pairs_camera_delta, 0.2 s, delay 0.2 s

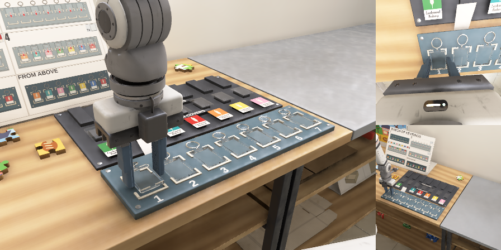R -65 69 498, -1 87 49, 81 -28 51, 40. Camera 317, 2 -88 -47

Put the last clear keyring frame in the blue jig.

position x=-1 y=+5 z=+1 grip=-3
